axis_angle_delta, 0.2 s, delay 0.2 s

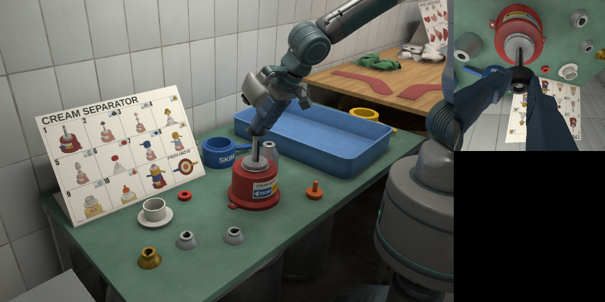R 470 325 234, 44 11 -89, 16 97 20, 28. Base. Camera 36 1102 637, 50 -73 -47, -83 -56 0

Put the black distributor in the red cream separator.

position: 0.0 0.0 -1.1; gripper: 1.8
base: 0.0 0.0 0.0
